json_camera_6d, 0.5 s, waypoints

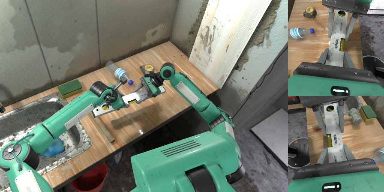R -37 5 1142, -72 59 37, -46 -80 37, 50. L -97 24 1109, 38 20 90, 47 80 -37, 50. Camera 1925, 10 -62 -78
{"right": {"position": [-0.037, 0.005, 1.142], "rotation": [-0.517, -0.095, -0.851, -0.464, -0.804, 0.371], "gripper": 0.050}, "left": {"position": [-0.097, 0.024, 1.109], "rotation": [0.797, -0.565, -0.216, 0.467, 0.802, -0.373], "gripper": 0.050}}

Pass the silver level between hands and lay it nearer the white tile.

{"right": {"position": [-0.037, 0.005, 1.142], "rotation": [-0.518, -0.095, -0.850, -0.464, -0.804, 0.372], "gripper": 0.040}, "left": {"position": [-0.097, 0.024, 1.108], "rotation": [0.801, -0.556, -0.222, 0.458, 0.808, -0.370], "gripper": 0.085}}
